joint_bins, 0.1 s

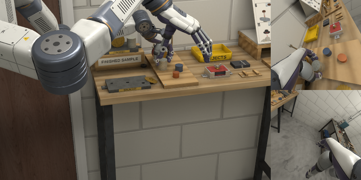R joints 82 25 -69 95 -130 91 -118, 622 -64 342, 0 0 -100, 100 0 0, 96, tips 15 -12 123, 21 106 124, 4 106 125, -13 107 122, -28 104 102. L joints 16 29 13 79 5 -70 32, 553 560 55, 0 0 -100, -68 -73 0, 46, tips 15 -16 124, 24 -78 125, 6 -78 125, -10 -40 66, -21 -39 60. Torso joints 861. Base. Camera 594 -1068 757, -9 88 -46, 100 9 -2

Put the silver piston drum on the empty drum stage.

128 128 128 128 128 128 128 255 128 128 128 128 128 128 128 128 128 128 128 128 128 128 128 128 128 128 128 128 128 128 104 128 126 128 128 130 128 128 130 128 128 128 128 128 128 128 128 128 128 128
